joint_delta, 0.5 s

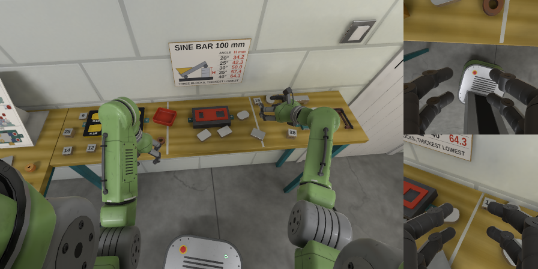R joints 13 -17 76 36 64 -70 46, 663 -181 119, 68 46 -57, 60 -79 9, 43, tips 18 -30 147, 18 30 147, -18 30 147, -18 -30 147. L joints 11 -39 71 86 113 158 -155, 383 249 92, 3 -2 -100, 24 -97 2, 46, tips 18 31 147, 18 -31 147, -18 -31 147, -18 31 147. Torso joints 781. Base. Camera 102 9 734, 53 8 -84, 14 -99 0

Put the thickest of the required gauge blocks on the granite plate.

R500500498508499495506499t500500500i500500500m500500500r500500500 L501498507498492509491501t500501500i500500500m500500500r500500500 T488 B500500500
